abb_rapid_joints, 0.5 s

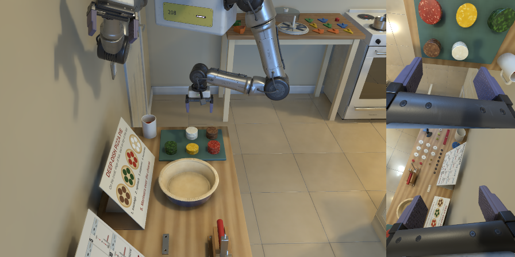R joints 63 -11 -21 95 16 -110 -18, 609 22 727, 64 32 -70, 70 -63 34, 94. L joints -2 27 -77 125 3 -100 99, 97 64 201, 0 3 -100, 34 -94 -3, 94. Torso joints 747. Base. Camera 1296 525 1044, -74 -30 -60, -39 92 1
T_ROB_R: MoveAbsJ [63.5,-11.1,-21.5,94.7,15.9,-110.3,-17.9], vmax, fine, tool0;
T_ROB_R: g_MoveTo 94.0;
T_ROB_L: MoveAbsJ [-2.5,27.1,-77.0,125.3,2.9,-100.2,98.7], vmax, fine, tool0;
T_ROB_L: g_MoveTo 94.0;
Set_torso [747.4];
Set_base [0.0,0.0,0.0];

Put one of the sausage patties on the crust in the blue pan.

T_ROB_L: MoveAbsJ [-9.2,26.8,-78.2,128.6,-3.8,-100.5,103.3], vmax, fine, tool0;
Set_base [0.0,-0.1,0.0];
